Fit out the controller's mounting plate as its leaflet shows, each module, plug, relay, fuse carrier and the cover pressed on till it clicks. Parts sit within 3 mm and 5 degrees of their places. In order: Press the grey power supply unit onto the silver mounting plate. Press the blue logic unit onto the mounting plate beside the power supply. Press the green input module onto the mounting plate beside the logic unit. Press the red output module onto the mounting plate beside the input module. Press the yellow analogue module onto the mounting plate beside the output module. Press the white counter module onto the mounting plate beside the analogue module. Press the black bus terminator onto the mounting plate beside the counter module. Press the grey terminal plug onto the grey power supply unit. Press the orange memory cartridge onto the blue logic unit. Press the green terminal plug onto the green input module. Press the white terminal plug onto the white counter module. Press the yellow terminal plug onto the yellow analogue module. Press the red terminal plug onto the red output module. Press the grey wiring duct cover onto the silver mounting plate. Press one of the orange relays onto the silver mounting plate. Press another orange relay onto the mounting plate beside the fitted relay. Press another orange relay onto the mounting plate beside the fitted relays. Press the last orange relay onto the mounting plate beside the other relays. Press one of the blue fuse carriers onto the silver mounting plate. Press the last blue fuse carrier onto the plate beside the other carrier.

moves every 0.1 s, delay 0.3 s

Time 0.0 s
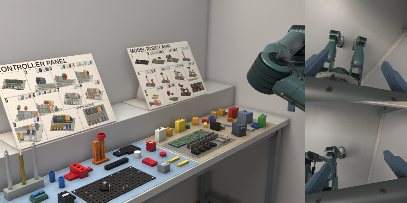C517 R646603619500600501544500590110e718571610 L611591528500600500543500590110e570551467

hold
R500498500 L500498500
R500492500e500492500 L500492500e500492500
R500484500e500483500 L500484500e500483500
R500477500e500478500 L500477500e500478500
R500474500e499477500 L500474500e501477500
R500476500e499479500 L500476500e501478500
R500478500e499480500 L500478500e500479500
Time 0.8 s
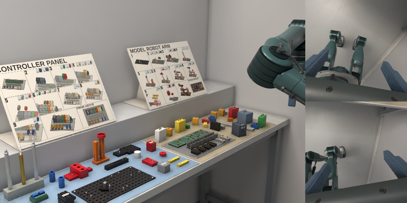C517 R646598619500600501544500590110e718567610 L611586528500600500543500590110e570547467

R500481500e500480500 L500481500e500480500
R500481500e500480500 L500481500e500480500
R500480500e500481500 L500481500e500481500
R499481500e500481500 L500481500e500481500
R500484500e500482500 L500484500e499482500
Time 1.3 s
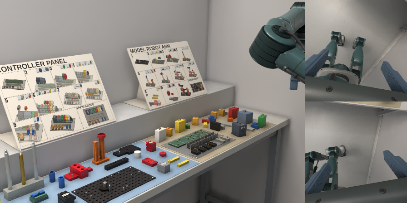C517 R647584619500600501544500590110e717553610 L611572528500600500543500590110e571533467

R500489500e502484500 L500489500e498485500
hold
hold
hold
hold
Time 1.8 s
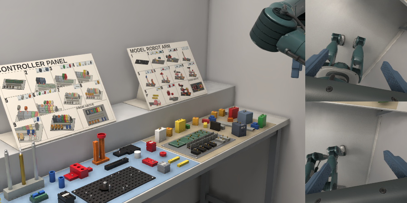C517 R646577619500600501544500590110e718546610 L611565528500600500543500590110e570525467

hold
R500499500 L500499500 B501500500
B507497498
B517494496
B529490493
B538486491
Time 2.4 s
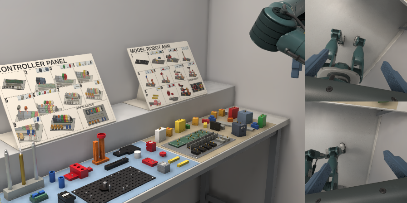C517 R646577620500600501544500590110e717545611 L611565528500600500543500590110e569525468

B547483489
B553481488
B558479487
B560478486
B561477486
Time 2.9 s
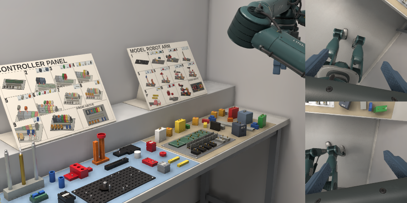C517 R636577635500600501547500588110e705545625 L598565544500600500546500589110e553525488

B559478486
B556479487
B552481488
B545484489
B536487491
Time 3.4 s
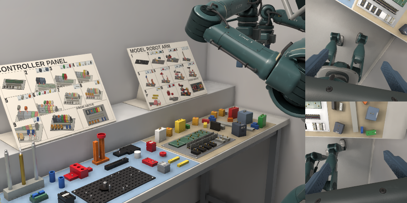C517 R621577660500600501551500586110e692545644 L579565571500600499550500587110e533525514

B526490494
B516494496
hold
hold
B500500500
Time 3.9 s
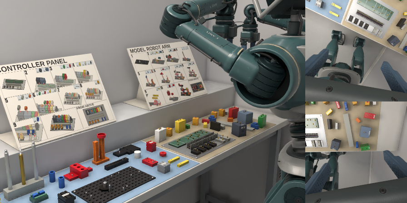C517 R611577680500600500554500584110e680545662 L564565593500600499553500585110e517525538

R501497502503502501500e503494496 L500500497
R503493506507506501500e507484490 L499501494
R510482511516515504500e518474477 L499500482
R518472515525524507500 L499499471
R526470517528530512500 L498499465
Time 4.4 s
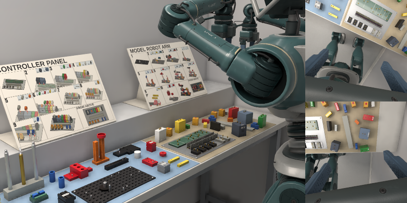C517 R611577680499600502555498583110e681544661 L564565593500600499554500584110e517525537

R532473519527533517500 L497500464
R536483519523533523500e538507451 L498500463
R535496518519532527500e537517450 L498500461
R526513515512527531500e529524455 L498500461
R514527512504522533500e523529464 L498500461
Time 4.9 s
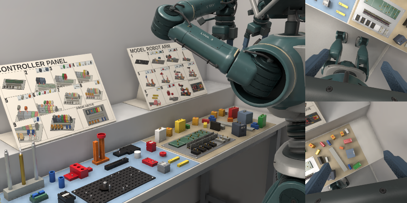C517 R624563690493587550591486539110e700535637 L563565576500600500554500584110e510526524

R497538508497516534500e514529478 L498500461
R482546505492511534500e508530491 L497500461
R465551499486507533500 L497500461
R452552493481504532460 L497500461e498505464
R443548486478502528460e489511532 L497500464e500505464
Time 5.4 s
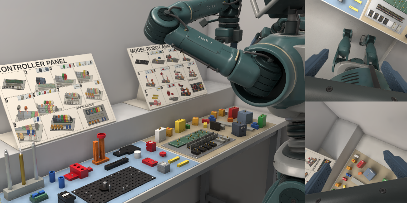C517 R633573696474571566594535499110e710547622 L563565556500600500554500584110e506527510

R439543479476501522463e483508542 L498500468e501506467
R438538473474500515500e477509548 L499500477
R436533468473499511500e468509553 L499500487
R438528462474498505500e462507553
R442524457475499500500e454506551
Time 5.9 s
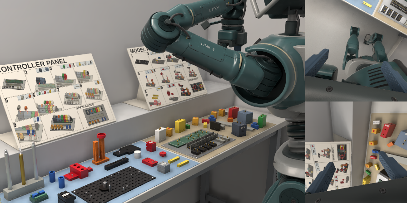C517 R607599692441567545561574471087e706557634 L561565537500600500553500585110e506530491

R448521450476500494500 L500500500
R456520446478502489500
R474521447481506483500
R495523452485509478500
R527529464491513473500
